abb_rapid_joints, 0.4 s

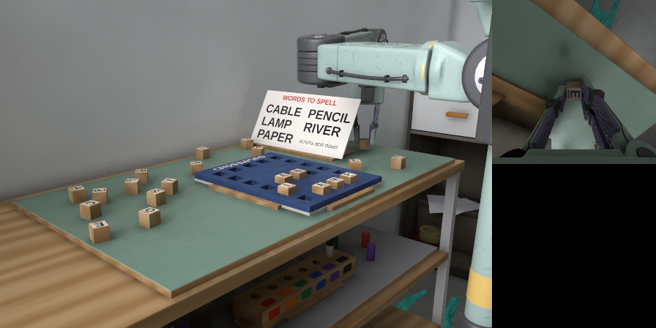R joints -24 90 87 79 -90 -93 157, 802 -162 49, 0 0 -100, -54 -84 0, 25. Torso joints 611. Base. Camera -298 618 335, 90 -36 -27, -37 -93 -1
MoveAbsJ [-23.9,90.4,86.6,79.4,-89.8,-93.5,157.3], vmax, fine, tool0;
g_MoveTo 25.1;
Set_torso [611.1];
Set_base [0.0,0.0,0.0];

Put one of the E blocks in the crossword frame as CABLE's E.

MoveAbsJ [-27.6,94.5,84.7,91.1,-94.7,-95.1,126.3], vmax, fine, tool0;
g_MoveTo 16.1;
Set_torso [608.6];
Set_base [-0.1,0.0,0.0];
